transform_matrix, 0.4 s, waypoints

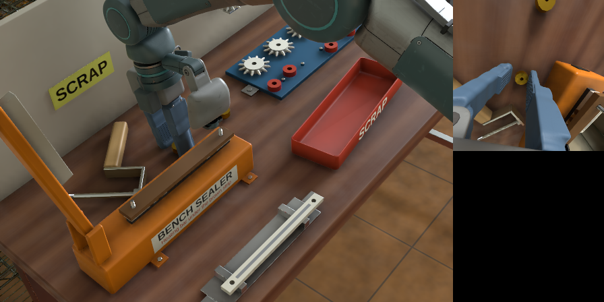R 642 265 15, -18 -8 -98, -90 -40 20, 31. Base. Camera -109 459 740, 68 -24 -69, -41 -91 -8
matrix: 0.408 -0.896 -0.178 0.642 -0.913 -0.399 -0.083 0.265 0.004 0.197 -0.980 0.015; gripper: 0.031
base: 0.000 0.000 0.000

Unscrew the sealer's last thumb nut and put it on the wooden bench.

matrix: 0.408 -0.895 -0.179 0.641 -0.913 -0.399 -0.083 0.266 0.003 0.197 -0.980 0.019
